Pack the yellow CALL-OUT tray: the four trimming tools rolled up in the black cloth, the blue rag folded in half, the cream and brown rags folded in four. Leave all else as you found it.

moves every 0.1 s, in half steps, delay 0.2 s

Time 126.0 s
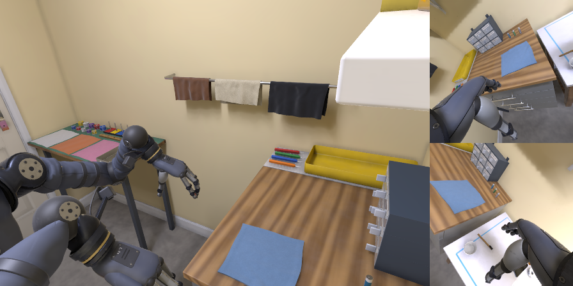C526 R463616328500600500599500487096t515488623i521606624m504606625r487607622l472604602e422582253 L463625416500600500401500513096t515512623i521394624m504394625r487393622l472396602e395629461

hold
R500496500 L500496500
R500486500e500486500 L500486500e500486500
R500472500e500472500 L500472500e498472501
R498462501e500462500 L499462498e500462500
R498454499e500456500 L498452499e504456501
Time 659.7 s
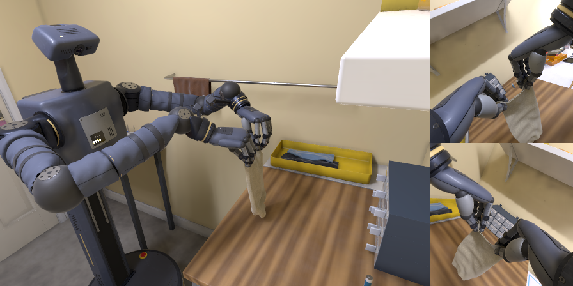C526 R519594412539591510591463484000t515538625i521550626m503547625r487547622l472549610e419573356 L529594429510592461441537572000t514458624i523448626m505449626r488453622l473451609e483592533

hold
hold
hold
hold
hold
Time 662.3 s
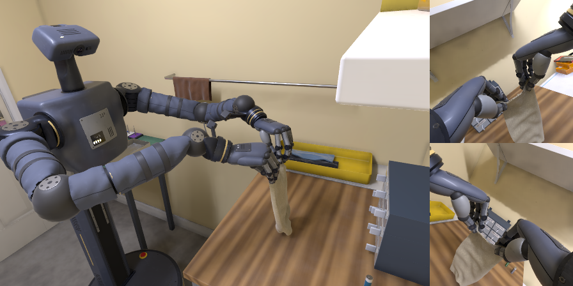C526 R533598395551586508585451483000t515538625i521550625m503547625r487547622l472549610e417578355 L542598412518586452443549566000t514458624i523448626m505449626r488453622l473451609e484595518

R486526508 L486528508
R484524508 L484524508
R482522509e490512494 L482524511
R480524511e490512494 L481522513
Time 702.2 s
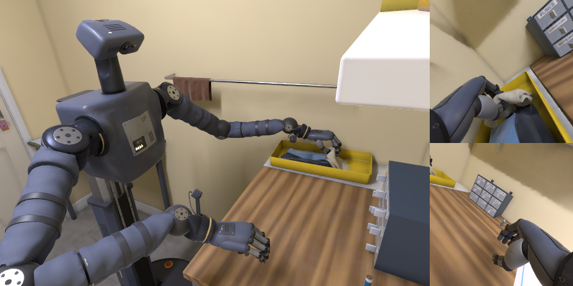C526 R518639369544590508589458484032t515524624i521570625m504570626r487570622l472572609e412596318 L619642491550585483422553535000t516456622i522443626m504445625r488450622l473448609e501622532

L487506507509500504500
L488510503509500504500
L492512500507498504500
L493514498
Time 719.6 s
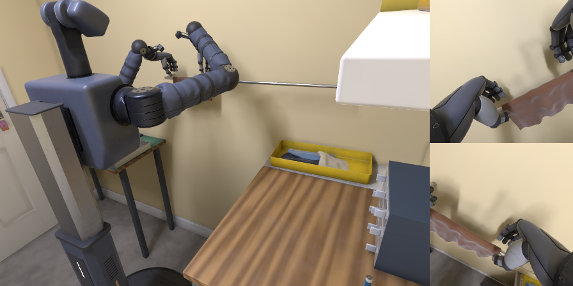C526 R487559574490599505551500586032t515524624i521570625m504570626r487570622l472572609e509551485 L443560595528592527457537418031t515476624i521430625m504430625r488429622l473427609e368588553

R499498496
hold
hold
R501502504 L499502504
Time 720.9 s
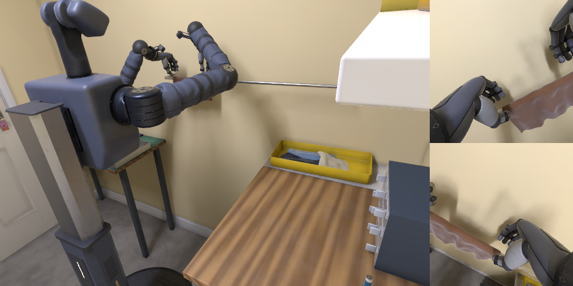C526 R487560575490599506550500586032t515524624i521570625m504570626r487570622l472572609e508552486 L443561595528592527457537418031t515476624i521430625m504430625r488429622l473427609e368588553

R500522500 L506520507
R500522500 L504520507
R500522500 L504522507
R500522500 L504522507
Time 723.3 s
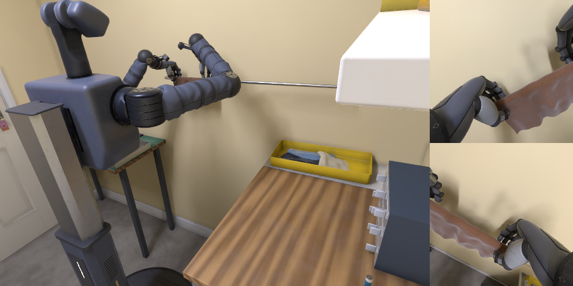C526 R487571575490599506550500586026t515528624i521569625m504569625r487568622l472571609e511557484 L446572599528592527457537418026t515472624i521432625m504430626r488432622l473430609e367594551

Rt500503499i500498499m500498499r500494500l500494500 Lt500501501i500502500m500503500r500499500l500501500
Rt500499500i500499500m499500500r500498500l500498500 Lt500498500i500501500m500501500r500502500l500502500
Rt500504500i500496500m500499500r500496500l500496500 Lt501493498i500504499m500502499l500502500
Rt501508498i500494499m500498499 Lt500499500i500499500m500501500
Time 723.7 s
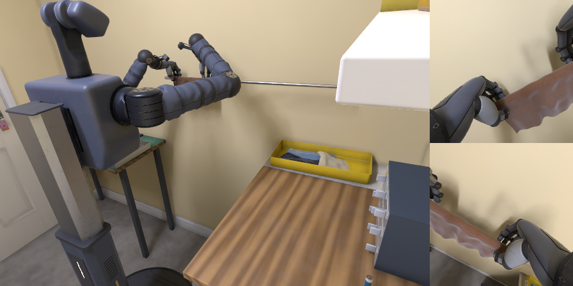C526 R487571575490599506550500586021t515530623i521567625m504566625r487564622l472566609e511557484 L446572599528592527457537418022t515471624i521434625m504433625r488435622l473434609e367594551

Rt501512497i500493498m500496499 Lt500496499i500502500m500502500r500502500l500502500
Rt501508498r500498500l500498500 Lt500492498i500504499m500503499
Rt501508498 Lt501489497i500506499m500503499
Rt501508498i500496500m500498500r500498500l500498500 Lt500505502i500500501m500502501r500499500l500499500
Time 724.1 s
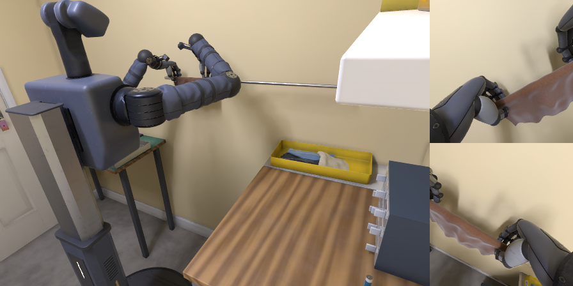C526 R487572575490599506550500586012t515535623i521561624m504563624r487561622l472563609e511557484 L446572599528592527457537418016t516467623i521436625m504435625r488438622l473436609e367594551

Rt501508497i500496499 Lt500501501m500499501r500501500l500501500
Rt501509497i499495499m500498500r500498500l500498500 Lt500494499i500503499m500501500r500503500l500503500
Rt501508498l500498500 Lt501487496i499507498m500504499r500504500l500504500
Rt500506498i500496499 Lt501490497i500505498m500503499l500501500
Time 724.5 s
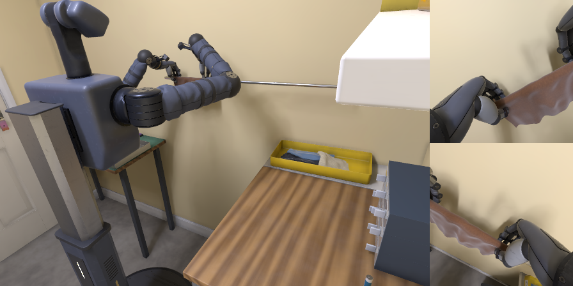C526 R487572575490599506550500586010t516536623i521560624m504561624r487559622l472561609e511558484 L446572599528592527457537418016t515467624i521437625m504437625r488438622l473437609e367594551

Rt501509498i500495499m500499500 Lt501488496i500506498m500502499r500503499l500501500
Rt501510497m500498500r500499500 Lm500502499r500504499
Rr500498500
Rt501511496i500494498m500498499
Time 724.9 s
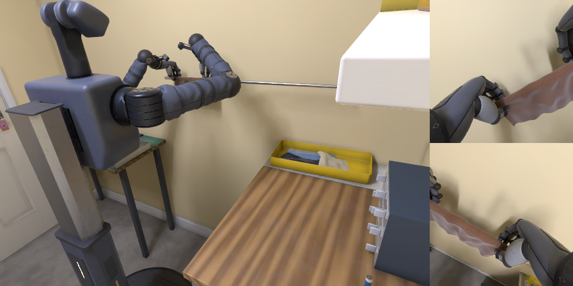C526 R487572575490599506550500586009t515536623i521560625m504560624r487558622l472560609e511558484 L446572599528592527457537418012t515465624i521438625m504439624r487440622l472438609e367594551

Rr500497499
Rr501497499
Rt501511497r501497499
hold
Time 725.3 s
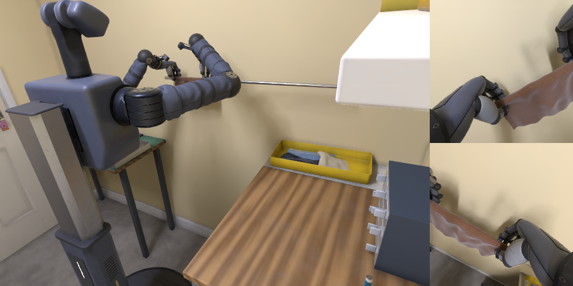C526 R487572575490599506550500587009t516536623i521560625m504559624r487557622l472560609e511557484 L446572599528592527457537418012t515465624i521438625m504440624r487441622l472438609e367594551

hold
hold
hold
hold
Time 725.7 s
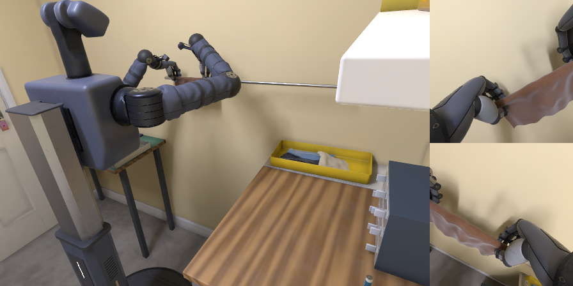C526 R487572575490599506550500587009t516536623i521559625m504559624r488557622l472560609e511558484 L446572599528592527457537418012t515465624i521438625m504440624r487441622l472438609e367594551

hold
hold
hold
hold
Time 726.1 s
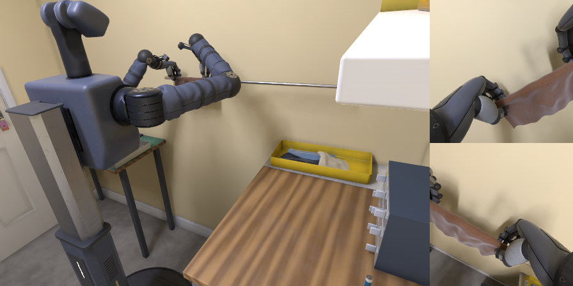C526 R487572575490599506550500587009t516536623i521559625m504559624r488557622l472560609e511558484 L446572599528592527457537418012t515465624i521438625m504440624r487441622l472438609e367594551

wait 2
R500498500 L500498500
R500496500 L498496499
R500494500
R500492500t501512496m501498500 L498494499r501503499
Ll500502500
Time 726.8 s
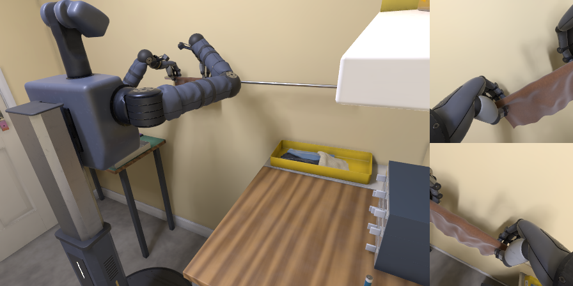C526 R487572575490599506550500587009t516536624i521559625m504559624r488557622l472560609e511557484 L446571599528592527457537418012t515466624i521438625m504439624r487441622l472438610e367594551

R500490500i499494498l500499500 L499492496
R500488500m500498499
L497490497l500502499
R499486498i500494498r500497499l500499500 L497490495i499506499
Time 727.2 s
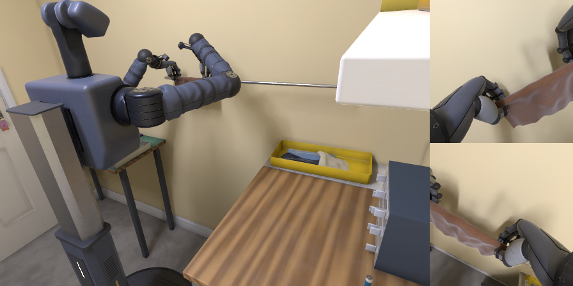C526 R487571575490599505550500587009t516535624i521559625m505559625r488557622l472559609e511557484 L446571599528592527457537418012t515466624i521438624m504439624r488440623l472438610e367593551

R499484498 L497490495
L497490495t501487496
R499482498l500499500 L497488495r500504498
R497482497m500498499 L497488495i500506498
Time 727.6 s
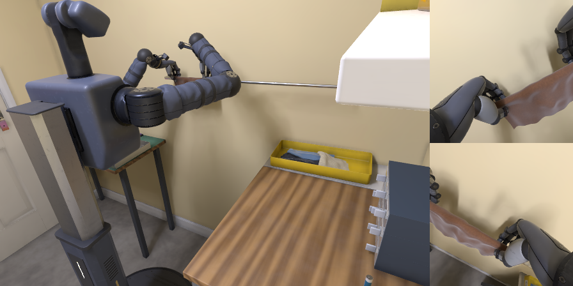C526 R487571575490599505550501587010t515534624i521559625m504559624r488556622l472558609e510557484 L446571599528592527457537418013t515467624i521439625m504439625r488440623l472440609e367593551

R497482497l500499500 L497490495t502486496r500505498
R499484496i500493498 L497494495
R499486498t501515495l500499500 L497496495
R499494498 Lt501490497
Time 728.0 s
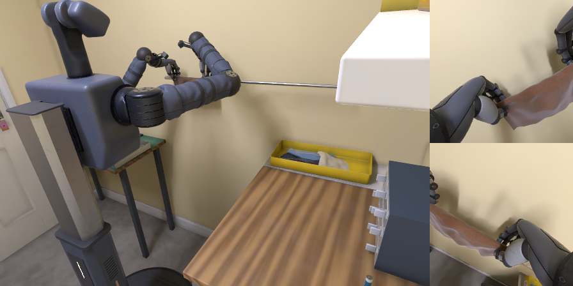C526 R487569575490599506550500587013t515533624i521560625m504560625r487558623l472557609e510556484 L445569598528592527457537418011t515466624i521440624m504439625r487440623l472440609e367592551

R500504500t500506498i500497499 L501504502t500499500i500499501m500501501r501502499l500499500
R501506502t500498501i500501500m500500501r500498499 L501504502
R500504500 L500502500m500501500
R500502500i499500500 L500500500t500499500i500501500
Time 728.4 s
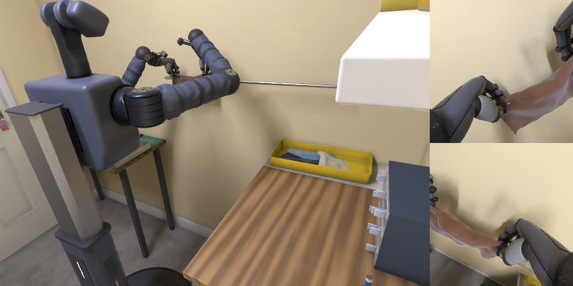C526 R487567575490599506550499587000t516542622i521556624m504558624r488555622l472557609e510555485 L445567598528592528457538418003t516459622i521442624m504440625r488442622l472440609e367592552

R499500498t500501500i500499500m500499500l500499500
R499498498t500501500 L499498498t500498500i500502500m500502500
R500498500
R500496500t500501500i500499500 L499496498
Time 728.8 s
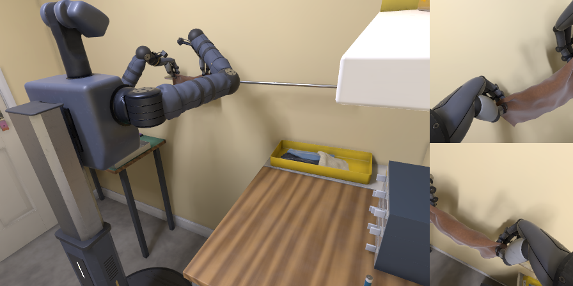C526 R487567575490599506550500587002t516541622i521556624m504558625r487555622l472556609e510555485 L445567598528592527457537418003t516459623i521442625m504441625r488443621l472439609e368591552

Rt500502500i500498500m500499500l500499500 L499496498t500496499i500503499m500502499
R500494500t500503499 L499496498t500495498m500503499
R500494500t500505498i500497499m500498499 L499496498t500494498i500504498
Rt500506498i499496499m500497499l500499500 L498496499t501493498
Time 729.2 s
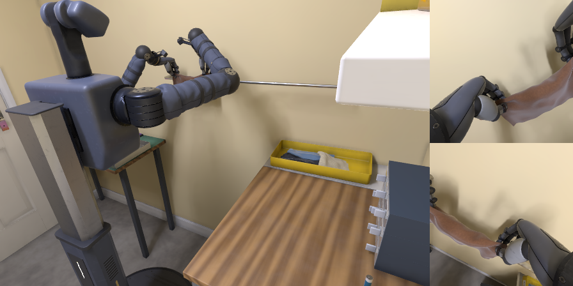C526 R487566575490599506550500586001t516541623i521556625m504558625r488554621l472555609e510555485 L445567597528592527457537418001t516458623i521443625m504442624r488443621l472439609e368591552

R499496498t500507498i499495499 L498496499t501493497i500505498
Rt501508497r500499500 L499496498t501492497m500502499
R500496500t501509497i500494498m500497499l500499500 L499496498
hold
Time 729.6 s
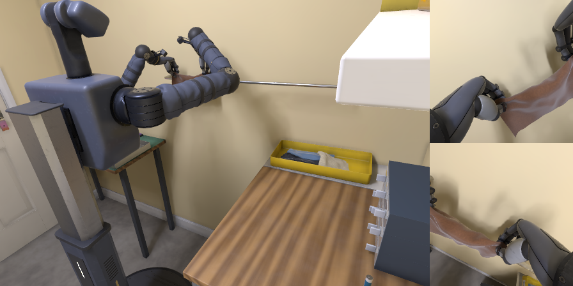C526 R487565575490599506550500586000t515542623i520556625m504556625r488554621l473554609e510554485 L445566597528592527457537418000t516457622i521443624m504444624r488443621l472439609e368591552

R500498500r500499500
Rt501510497i500493498l500499500
hold
Rm500497499r500499500
